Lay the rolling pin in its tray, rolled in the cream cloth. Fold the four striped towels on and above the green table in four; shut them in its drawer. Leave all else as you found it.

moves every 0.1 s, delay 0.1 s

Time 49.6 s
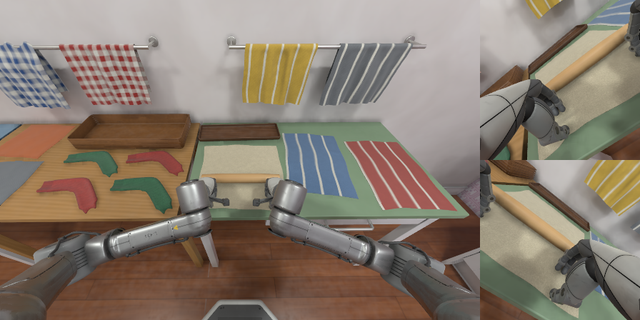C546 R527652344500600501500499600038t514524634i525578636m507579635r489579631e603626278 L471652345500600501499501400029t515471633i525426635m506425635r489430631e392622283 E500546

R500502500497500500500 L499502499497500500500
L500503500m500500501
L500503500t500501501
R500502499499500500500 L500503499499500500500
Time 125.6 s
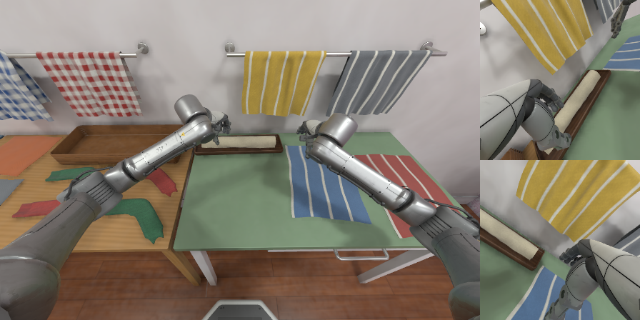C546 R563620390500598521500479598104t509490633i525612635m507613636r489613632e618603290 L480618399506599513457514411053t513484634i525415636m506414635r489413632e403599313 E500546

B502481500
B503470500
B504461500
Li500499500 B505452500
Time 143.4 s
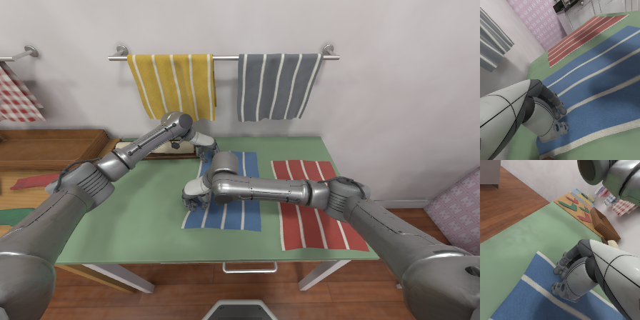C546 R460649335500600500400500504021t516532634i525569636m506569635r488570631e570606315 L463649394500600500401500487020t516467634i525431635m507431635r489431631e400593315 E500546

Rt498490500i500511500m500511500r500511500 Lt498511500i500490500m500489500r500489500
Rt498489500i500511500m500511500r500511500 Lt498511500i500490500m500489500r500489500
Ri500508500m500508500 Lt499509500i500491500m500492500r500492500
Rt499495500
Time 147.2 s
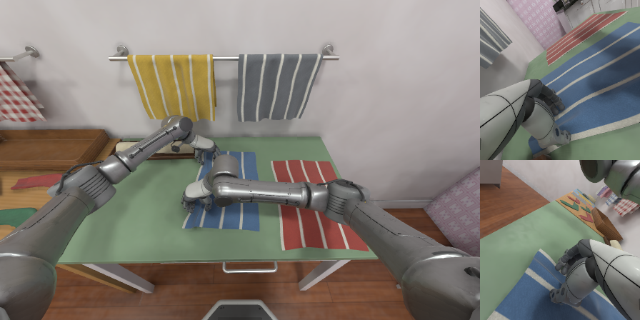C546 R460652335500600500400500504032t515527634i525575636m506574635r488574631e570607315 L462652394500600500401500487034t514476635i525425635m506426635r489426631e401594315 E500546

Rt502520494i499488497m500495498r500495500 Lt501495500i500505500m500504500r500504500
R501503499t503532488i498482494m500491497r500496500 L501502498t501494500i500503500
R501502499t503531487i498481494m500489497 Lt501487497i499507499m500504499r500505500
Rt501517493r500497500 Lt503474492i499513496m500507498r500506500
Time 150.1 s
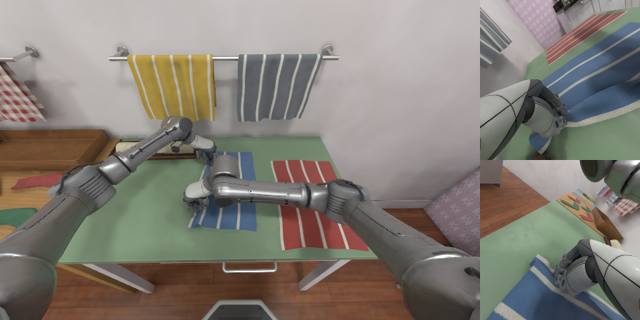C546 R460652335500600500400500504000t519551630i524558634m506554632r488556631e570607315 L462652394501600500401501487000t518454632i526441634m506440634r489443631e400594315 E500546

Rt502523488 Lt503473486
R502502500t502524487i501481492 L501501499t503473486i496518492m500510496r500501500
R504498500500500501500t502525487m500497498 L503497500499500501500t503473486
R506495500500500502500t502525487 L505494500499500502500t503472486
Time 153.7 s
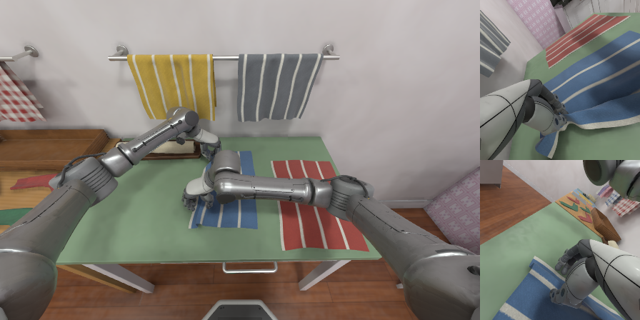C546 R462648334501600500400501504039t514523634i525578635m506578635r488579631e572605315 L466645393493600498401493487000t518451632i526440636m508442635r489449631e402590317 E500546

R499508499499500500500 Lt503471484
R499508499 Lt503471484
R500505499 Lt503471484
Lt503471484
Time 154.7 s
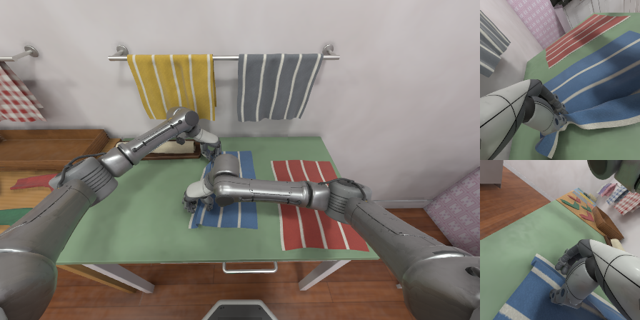C546 R461652334501600499400501504040t514523634i525579635m506578635r488579631e571607314 L466645393493600498401493487000t518451632i526440636m508442635r489449631e402590317 E500546

Rm500501500 Lt503471484
R501501499 Lt503471484
Lt503471484
R501501499m500501501 Lt503471484
R501502499i500501501 Lt503471484
Lt503471484
Rm500502501 Lt503471484
Ri500502500 Lt503471484
Lt503471484
Ri500501500 Lt503471484
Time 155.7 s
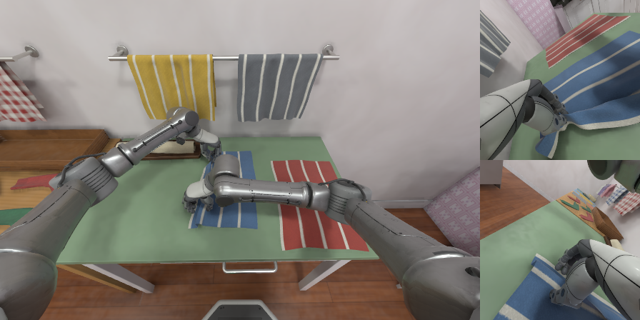C546 R461652335500600499400500504039t514523634i525578635m506578635r488579631e571607314 L466645394493600498401493487000t518451632i526440636m508442635r489449631e402590318 E500546

Rt500503500i500496500m500497500r500496500 Lt503471484
Rt501506500m500495500r500495500 Lt503471484
R501501499t501504500i500495500r500495500 Lt503471484
Rt500503500i500495500m500496500r500495500 Lt503471484
R502502499t500503500i500495500m500496500r500496500 Lt503471484
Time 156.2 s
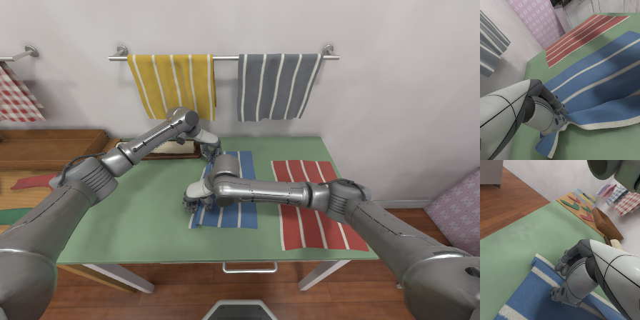C546 R461652334500600499400500504031t515527634i525575635m506574635r488574631e571607314 L466645394493600498401493487000t518451632i526440636m508442635r489449631e403590318 E500546

Ri500495500m500496500 Lt503471484
Rt500503500i500497500 Lt503471484
Rt500505499i500496499r500498500 Lt503471484
Rt501518495i499490497m500495498r500494500 Lt503471484
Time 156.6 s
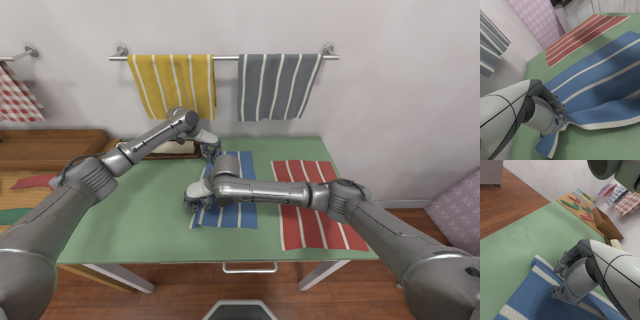C546 R461652335500600499400500504024t515530634i525570635m506570635r488571631e571607314 L466645394493600498401493487000t518451632i526440636m508442635r489449631e403590318 E500546

Rt502526491i498485495m500492497 Lt503471484
Rt501518494i499489497m500494498 Lt503471484
Rt499507498i499495499m500497500r500497500 Lt503471484
Rt499500501i500498500m500499501 Lt503471484
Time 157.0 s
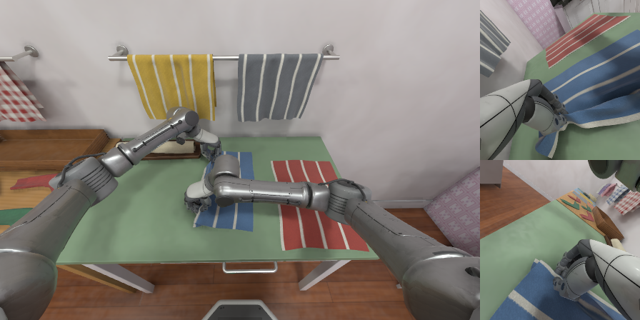C546 R461652334501600499400501504002t518545630i524562633m506564633r488565631e571607314 L466645393493600498401493487000t518451632i526440636m508442635r489449631e402590317 E500546

Rt498498502i500499501m500500501r500497500 Lt503471484
Rt498495502i500500501r500497500 Lt503471484
Rt498494502m500500501r500497500 Lt503471484
Ri500501501 Lt503471484
Rt499497501r500498500 Lt503471484
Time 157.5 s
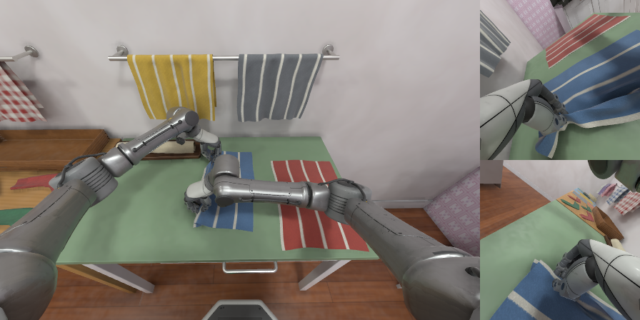C546 R461652335501600499400501504007t517540633i524561634m506564634r488561631e571607314 L466645394493600498401493487000t518451632i526440636m508442635r489449631e402590318 E500546

Rt499497501i501502501 Lt503471484
R501501499 Lt503471484
R501499499 Lt503471484
Rr500502500 Lt503471484
R501498499i500503501m500501501r500505500 Lt503471484
Rt500499501r500506500 Lt503471484
Ri500503500m500501500 Lt503471484
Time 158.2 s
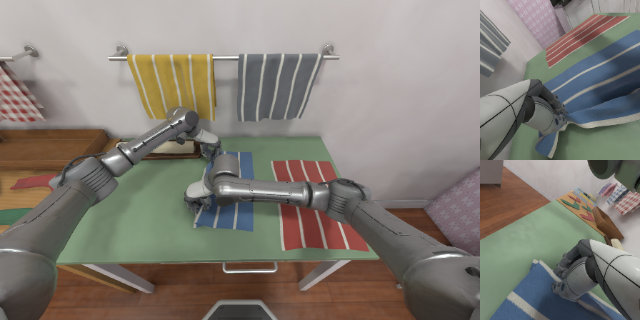C546 R461652334501600499400501504011t516537634i525563635m506564635r488562631e571607314 L466645393493600498401493487000t518451632i526440636m508442635r489449631e402590317 E500546

Lt503471484
Lt503471484
Rt500502500r500499500 Lt503471484
Rt501505500i500496500m500496500r500495500 Lt503471484
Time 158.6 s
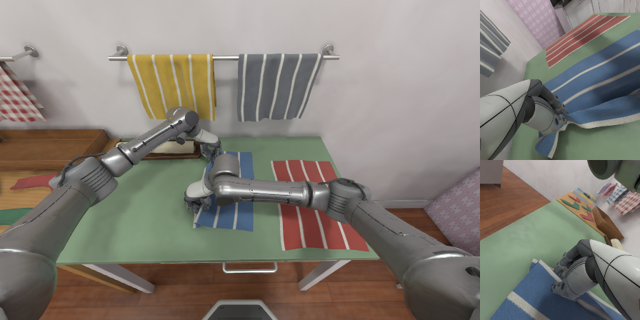C546 R461652334501600499400501504013t516536635i525565635m506565635r488565631e571607314 L466645393493600498401493487000t518451632i526440636m508442635r489449631e402590317 E500546

Rt501506500 Lt503471484
Rt501506500i500496500m500495500r500494500 Lt503471484
Rt501506500i500495500m500495500r500494500 Lt503471484
Rt501507500i500495500m500495500r500494500 Lt503471484
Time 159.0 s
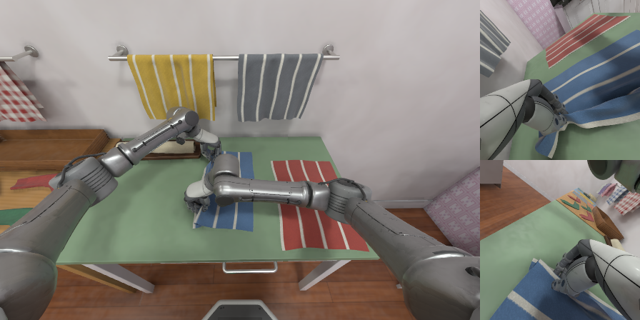C546 R461651334501600499400501504006t517540635i525562636m506561636r488558632e571606314 L466645393493600498401493487000t518451632i526440636m508442635r489449631e402590317 E500546

Rt501505499i500494499m500494499r500494500 Lt503471484
Rt501503499i500492499m500493499r500495500 Lt503471484
Ri499492499m500492499 Lt503471484
Ri499492499m500492499 Lt503471484
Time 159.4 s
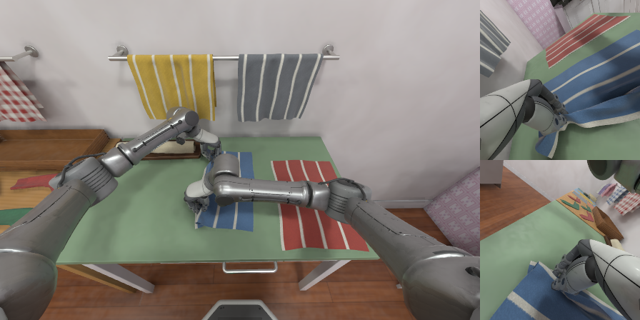C546 R461651334501600499400501504002t517539636i526557637m507557637r488552632e571606315 L466645394493600498401493487000t518451632i526440636m508442635r489449631e403590317 E500546

Rt502512497i498495498m500497498 Lt503471484
R501501499t503521494i498492497m499495497 Lt503471484
Rt504528490i497488495m499493495 Lt503471484
Rt503526490i497487494 Lt503471484
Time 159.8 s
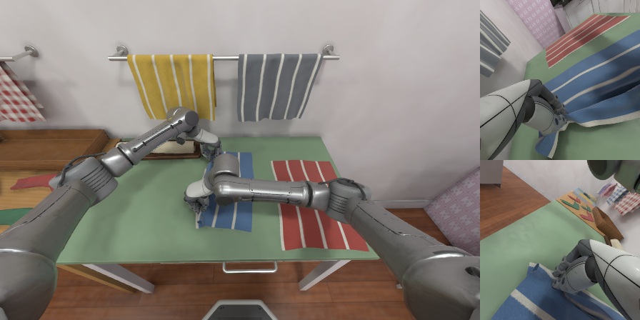C546 R461651334501600499400501504000t517543635i526556636m506557637r488552632e571606315 L466645394493600498401493487000t518451632i526440636m508442635r489449631e402590317 E500546

Rt503525490 Lt503471484
Rt503524491 Lt503471484
Rt503524491 Lt503471484
Rt503524491 Lt503471484
Rt503524491 Lt503471484
Rt503523491 Lt503471484
R501499499t503523491 Lt503471484
R504496499500501502500t503523491 Lt503471484
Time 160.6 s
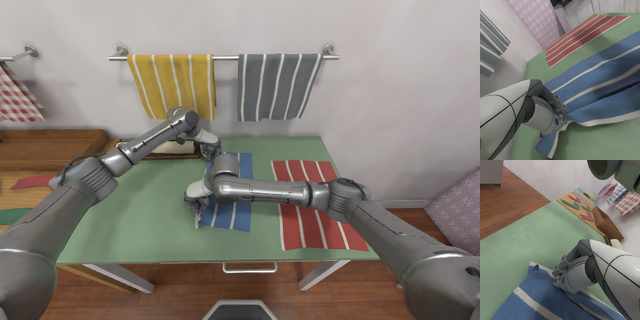C546 R461651334501600499400501504000t517544635i526557636m507557636r488552632e571606315 L466645394493600498401493487000t518451632i526440636m508442635r489449631e402590317 E500546

R506493499501501503500t503523491 Lt503471484
R507491499501500503500t503523491 Lt503471484
R507490498500500503500t503523491 Lt503471484
R507491499500500503500t503523491 Lt503471484
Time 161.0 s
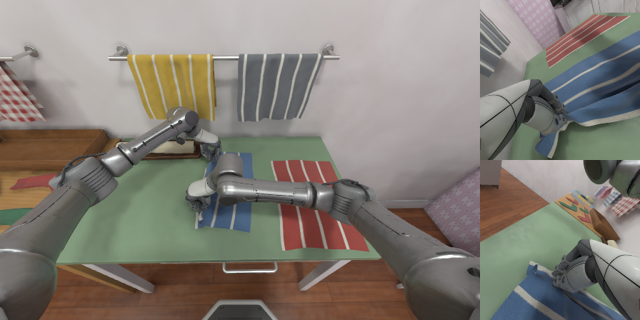C546 R463649335498600500400498504000t517544635i526557636m507557636r488551632e575607314 L466645393493600498401493487000t518451632i526440636m508442635r489449631e402590317 E500546

R507491499500500503500t503523491 Lt503471484
R507491499500500502500t503523491 Lt503471484
R506491499500500502500t503523491 Lt503471484
R503494499t503523491 Lt503471484
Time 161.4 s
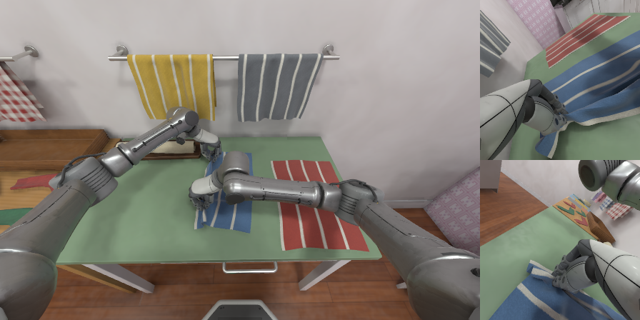C546 R466645334494600500400494505000t517544635i526557636m507557636r488551632e578606313 L466645393493600498401493487000t518451632i526440636m508442635r489449631e402590317 E500546

Rt503523491 Lt503471484
Rt503523491 Lt503471484
Rt503523491 Lt503471484
R499500499t503523491 L500500499t503471484
R496502499500500499500t503523491 L497502499500500499500t503471484
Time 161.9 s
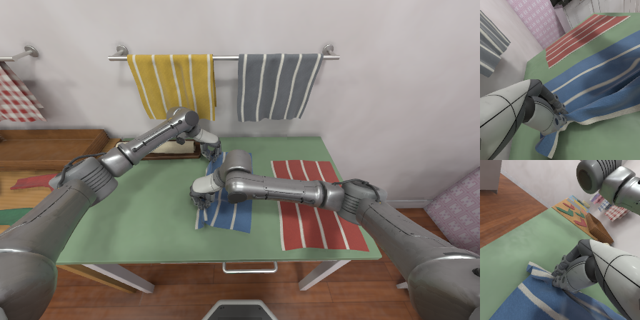C546 R466645334493600500400493505000t517544635i526557636m507557636r488551632e579606313 L466645394493600498401493487000t518451632i526440636m508442635r489449631e402590317 E500546

R492504499500500498500t503523491 L494504499501500498500t503471484
R490505499500500498500t503523491 L492504498501500498500t503471484
R489506499501500498500t503523491 L491505498501500498500t503471484
R490506499501500498500t503523491 L492504499501500498500t503471484
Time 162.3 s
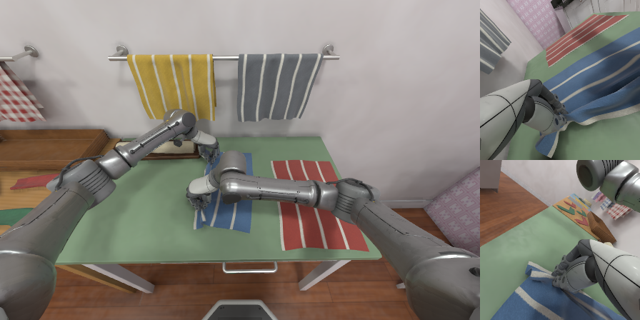C546 R462647334496600500400496504000t517544635i526557636m507557636r488551632e574606314 L463647393496600499401496487000t518451632i526440636m508442635r489449631e401591316 E500546

R490505499500500497500t503523491 L492504499501500497500t503471484
R491505499t503523491 L493505499t503471484
R491504499500500498500t503523491 L493505498500500498500t503471484
Rt503523491 Lt503471484
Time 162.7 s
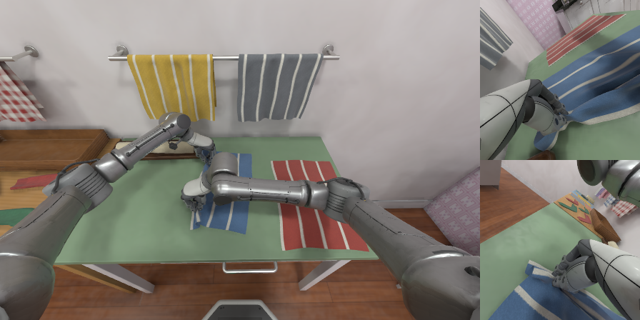C546 R458649334499600500400499504000t517544635i526557636m507557636r488551632e569606315 L460650393499600500401499487000t518451632i526440636m508442635r489449631e399593314 E500546

Rt503523491 Lt503471484
Rt503523491 Lt503471484
Rt503523491 Lt503471484
Rt503523491 L501499499t503471484
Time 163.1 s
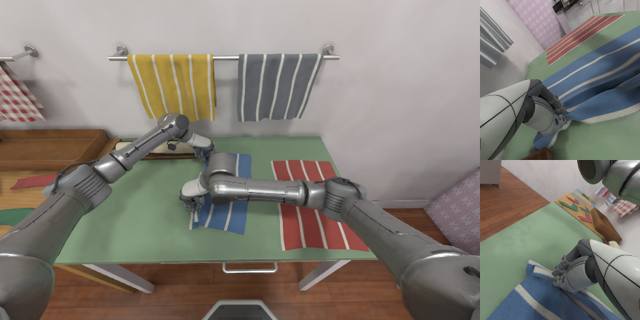C546 R458649334500600500400500504000t517544635i526557636m507557636r488551632e568606315 L460650393500600500401500487000t518451632i526440636m508442635r489449631e399593314 E500546

Rt502517493i497490496m500495497r500503500 L501499500501499500500t502478488i496518492m498508496r500497500
R501498499t499501497i499503499m500506498r500512501 L501497500t499497497i498503497m498496499r500492500
Rt498486499i500515500m500512499r500524502 L501497499t497517502i499487500m499487500r500482500
R501498499t497482500i500517500m500517500r500516500 Lt496522502i499485500m500483500r500480500
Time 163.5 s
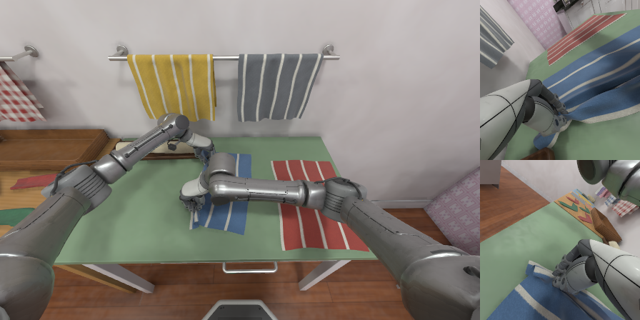C546 R458649334500600500400500504003t517543633i525561635m507562635r488563633e568606315 L460649394500600500401500486000t518454632i525438635m506437635r489440631e398593314 E500546

Rt497482501i500515500m500514501 Lt496523502i499485500m500486500
Rt499492500i500506499m500507500r500504498 Lt498511501i499494500m500494501r500492500
Lt500502500m500499500
Li500501500
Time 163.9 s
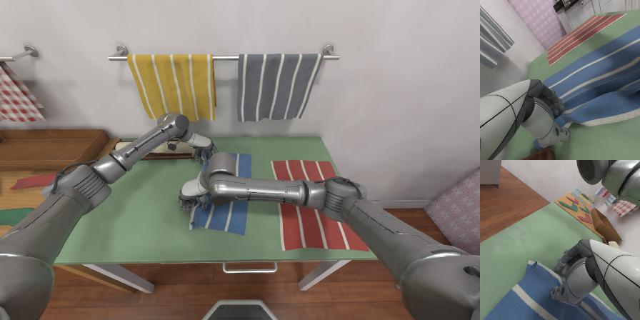C546 R458649334500600500400500504033t515526634i525575635m507575635r488574631e568606315 L460649394500600500401500486034t514475634i524424636m507425636r489425631e398593314 E500546

hold
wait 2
R501495499t500498500i500502500m500502500r500503500 L501495499t500502500i500498500m500498500r500498500
R502491499 L502490499
R504485499t499495500i500505500m500505500r500506500 L503484499t499505500i500495500m500495500r500495500
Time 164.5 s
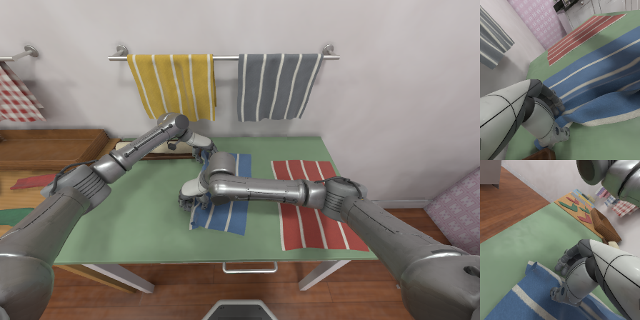C546 R458648334500600500400500504035t514525634i525577635m507577635r488577631e568605316 L460648394500600500401500486035t514475634i525424635m507424635r489423631e398593314 E500546

R506482499t500498500i500502500m500502500r500502500 L505481499t500502500i500498500m500498500r500498500
R508484499t499496500i500504500m500504500r500504500 L507483499t499504500i500496500m500496500r500496500
R510488499t499494500i500506500m500506500r500506500 L510488499499501500500t499506500i500494500m500494500r500494500
R513492499t499494500m500506500 L513493500t499507500i500494500m500493500r500494500
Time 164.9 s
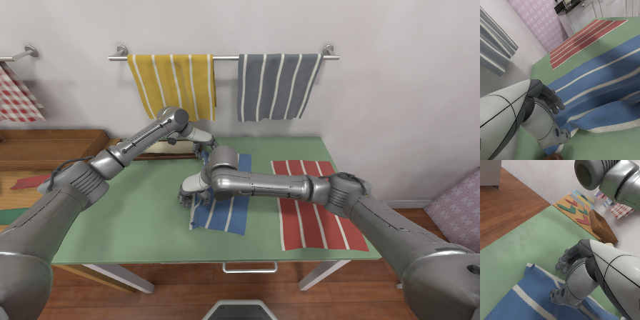C546 R461642334500600500400500505045t514520634i525582635m507582635r488582631e571603317 L462642394500600500401500487045t514479634i525419635m507419635r489418631e398590315 E500546

R516495499 L517495500i500496500
R519497499t500498500 L521496500r500498500
R521498499 L524496501
R522498499500501500500 L524497501
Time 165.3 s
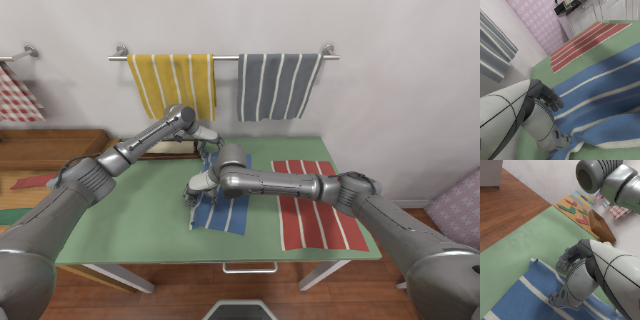C546 R468640334500600500400500505053t513516634i525585635m507585635r488586631e578602316 L470640394500600500401500487053t513484634i525415635m507414635r489414631e403590318 E500546

R521499499 L523498501
R517499499 L519499500
R513499499 L514499500
R507499499 L507499499
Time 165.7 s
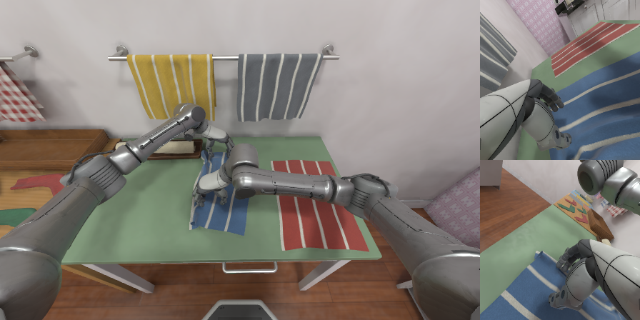C546 R474640334499600500400499505053t513516634i525585635m507585635r488586631e584602314 L478640395500600499401500487054t513484634i525415635m507414635r489414631e408590320 E500546

L502499499
hold
hold
hold
hold
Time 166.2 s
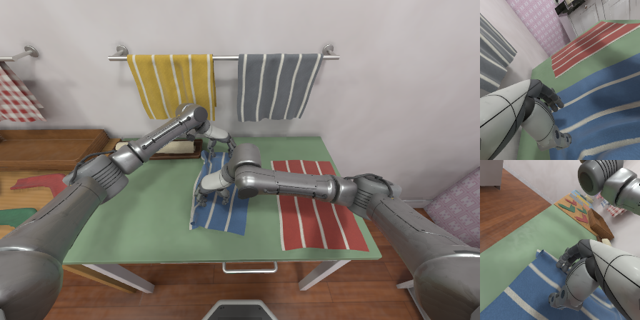C546 R475640334500600500400500505053t513516634i525585635m507585635r488586631e585601314 L478640395500600500401500487054t513484634i525415635m507414635r489414631e408590320 E500546

R499502498 L500501499
R497504497500501500500 L500504499
R496508496500502499500 L499508500
R495511495 L499511500
R493514494500502500500 L499513500
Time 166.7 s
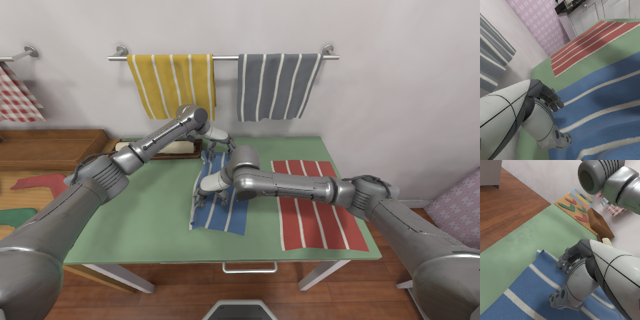C546 R474643334500600500400500507053t513516634i525585635m507585635r488586631e583604313 L478643395500600500401500487054t513484634i525415635m507414635r489414631e409591320 E500546

R492515493500502500500 L499514500
R492514494501502500500 L499513501501499500500
R493513494501502500500 L499512501
R495510495 L499509500
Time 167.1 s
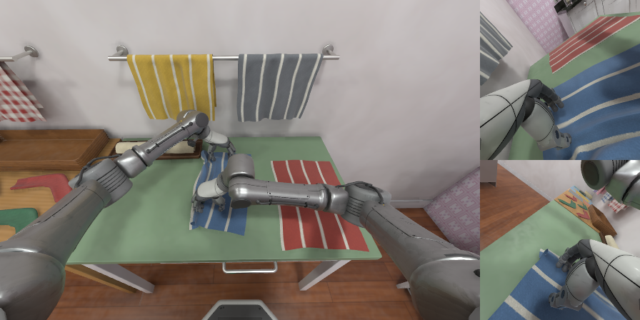C546 R471649332501600500400501510053t513516634i525585635m507585635r488586631e580608311 L477649396500600500401500486054t513484634i525415635m507414635r489414631e411594319 E500546

R497506497500501500500 L499506499
R499502498 L500503499
hold
hold
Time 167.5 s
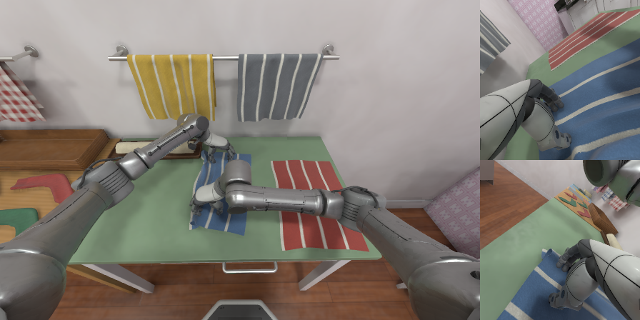C546 R470651331501600500401501511053t513516634i525585635m507585635r488586631e579610310 L477651396500600500401500486054t513484634i525415635m507414635r489414631e411594319 E500546

hold
R500500499
R500501499 L500501499
R500501499 L500502499
L501503499
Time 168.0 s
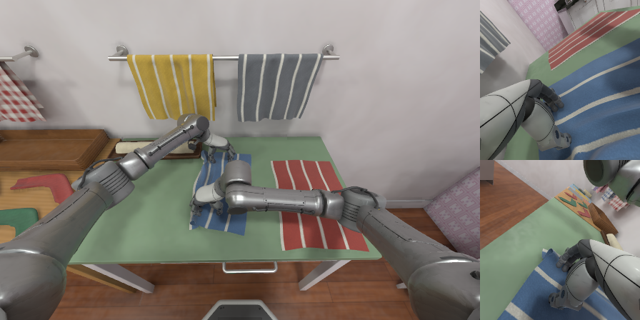C546 R470652331501600500401501511053t513516634i525585635m507585635r488586631e579610310 L477652396500600500401500486053t513484634i525415635m507414635r489414631e411595319 E500546

R501501499 L501504499
R501502499i500501501 Li500499500
L500503499
Ri500501501 Lt500499500i500498500
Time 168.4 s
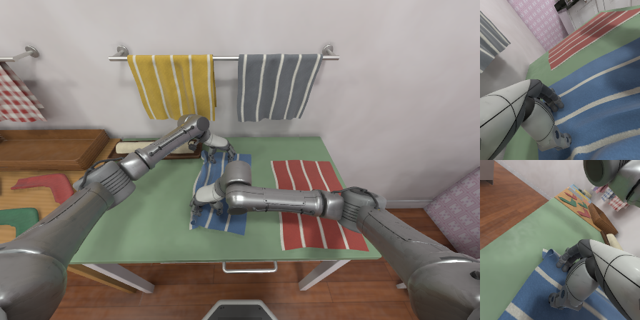C546 R469652331500600500401500511053t513516634i525585635m507585635r488586631e579610310 L477652397501600500401501486053t513485634i525416635m507414635r489414631e412595319 E500546

hold
Li500497501m500500501
hold
Ri500502500
Li501496500
Rt500502500i500498500m500498500r500498500 Lt500498500i501501500m500502500r500502500
Rt501505500i500494500m500495500r500495500 L499503498t501495500i500505500m500505500r500505500
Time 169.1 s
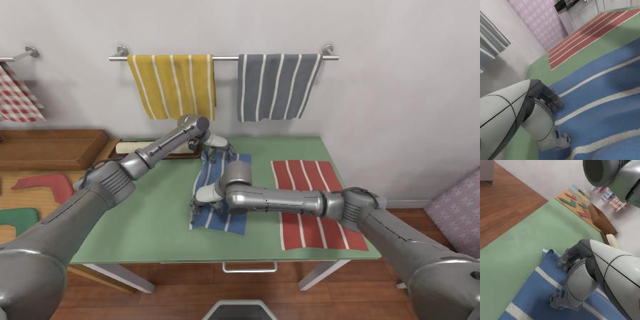C546 R469652331500600500401500511052t513516634i525585635m507585635r488586631e579610310 L477652397501600501401501486053t513484634i525415635m507415635r489414631e412595319 E500546

Rt501508500i500491500m500492500r500492500 Lt501491500i500509500m500509500r500509500
Rt502510500i500488500m500490500r500490500 Lt502489500i500512500m500511500r500510500
R501503500t502511500i500487500m500489500r500489500 Lt502489500i500512500m500511500r500511500
Rt500501500i500498500m500499500r500494500 L499503499t501491500i500505500m500505500r500505500
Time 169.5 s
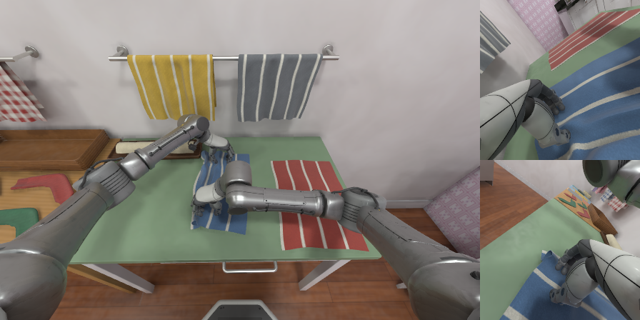C546 R469652331500600500401500511031t515527634i525575636m507574635r488574631e579610310 L477652397501600500401501486032t515474634i525426636m507426635r489426631e412595319 E500546

Rt500508498i500494498m500498499r500495500 Lt500497500i500505500m500504500r500504500
R502502499t500500501i500499499m500498500r500499500 L499503499t500497500r500502500
Rt500503500i500500501m500496500r500499500 Lt500495499i499505499m500503499r500505500
Rt500499500i500500501m500500501r500498500 Lt501487496i499509497m500505498r500506500
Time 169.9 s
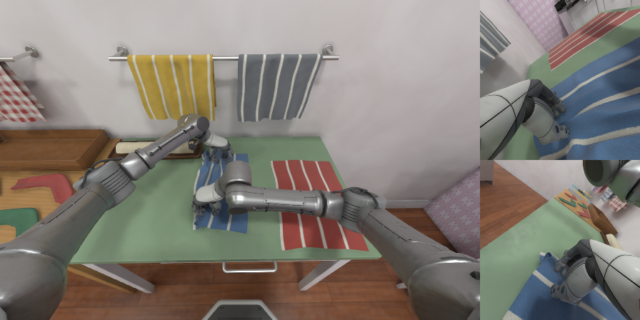C546 R469652331500600500401500511025t515531634i525573635m507571635r488570631e579610310 L477652397501600500401501486023t515469634i525429636m507430635r489430631e412595319 E500546

Rt501509497i499494499m500498499r500496500 Lt501484495i499511497m499506498r500506500
Rt501517495i499490497m500495498 L499501499t500490497i499507498m500504499
R501503499t501518495i499489497 L499501499t499497499i500503500m500501500
Rt499493502i501502501m500501501r500503500 Lt499502501i500500501r500502500
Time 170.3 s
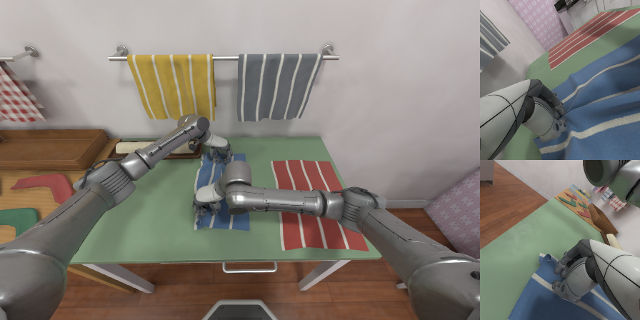C546 R470652331500600500401500511005t518544630i524564633m507567633r488567631e579610310 L477652397500600500401500486005t518457631i524437633m507436633r489436631e412595319 E500546

Rt498493503i501503502m500501502r501500500 L500502498t498504502i500499501m500499501
R500501499t499499501i500500501m500499501r500497500 Lt498505502i500498501r500502500
Rt500506499 L499503498t499504502
R500503499t500504499r500496500 L499503499t499504501m500500501r500502500
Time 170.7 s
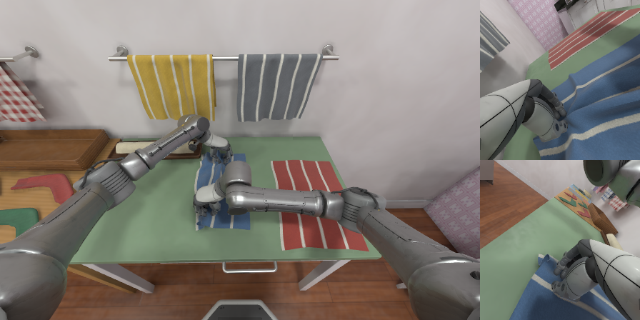C546 R469652331500600500401500511008t517541632i524564634m507566634r488565631e579610310 L477652397500600500401501486008t517461633i524438634m507435634r489438632e412595319 E500546

Rt499499500i500501500m500499500r500497500
Rt499497501i500502501 Lt499504501
Rt499496501 L499504499i501497501
Ri501503501m500501500 Lt499504501
Rt499497501m500501501
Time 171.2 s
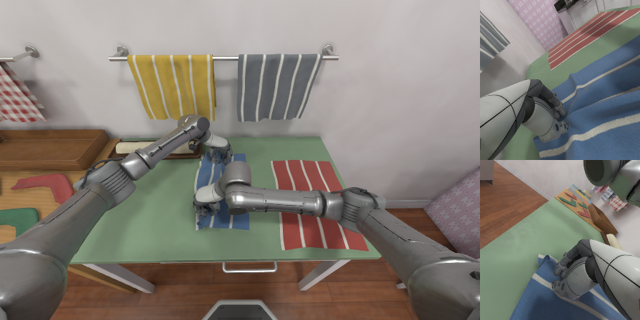C546 R469652331500600500401500511010t517538633i524564634m507566634r488562631e579610310 L477652397500600501401500486010t517463633i524437634m507436634r489440631e412595319 E500546

hold
Rt499497501 Lm500499501
hold
R501502500t500501500i500501501 L499503499t499500501i500499501m500500501
R501501500t500508498i500497500m500498500 L499502499t500493499i500503500m500502500
R501500499t501515495i499494498m500496498 L499501499t501486496i499507498m500504499
R501500499t501515494i499492497m500495498r500499500 Lt501484494i499509497m500506498r500502500
Rt500512496i499493498m500496499r500498500 L499501498t501487495
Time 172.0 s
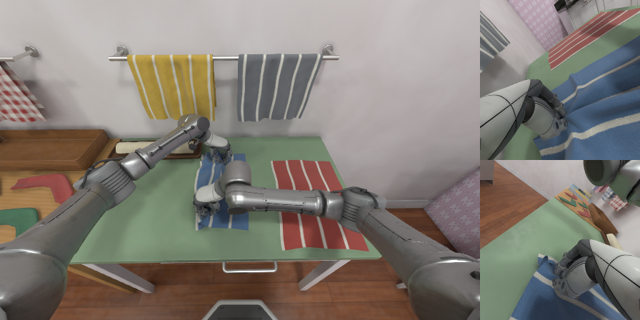C546 R469652331500600500401500511000t518546631i524561633m507562633r488562631e579610310 L477652397500600500401500486000t518455631i524440634m507439634r489440632e412595319 E500546

Rt500509497 Lt500490496i499507498
Rt500509497 Lt500490497r500501500
Rt500510496i499493498m500498500r500499500 Lt500490496m499503499r500501500
Rt500510496r500499500 Lt500489496i499508497m499504499r500502500
Rt500510496m500498500 Lt500489496i499509497
Rt500511496i499493498r500499500 Lt500489496
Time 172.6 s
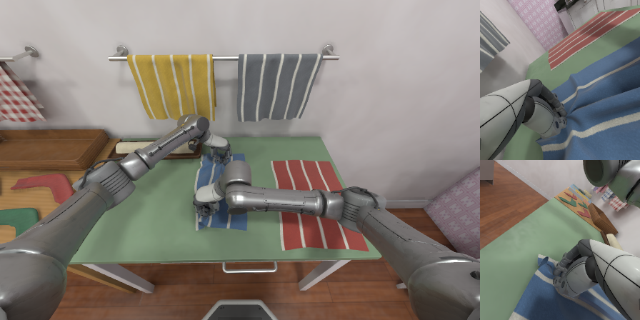C546 R469652331501600500401500511000t518547631i524561634m507560633r489559631e579610310 L477652397500600500401500486000t518454632i525441634m506442634r489443632e412595319 E500546

Rt500511496m499498500r500499500 Lt500489496m500503499r500501500
Rt500511496i499492498m499497500 Lt500489496
Rt500511496i499492497r500499500 Lt500489496i498509497m500503499
Rt500512496i499491497m500497499r500499500 Lt500489496
R501501499t501512495r500498500 L500500499t500488495m500504499r500501500
R501498500t501512495m500497499 L500498499t501488495i499510496
R501495500t501512495 L500495499t501488495
R501491499t500512495 L500491499t501488495
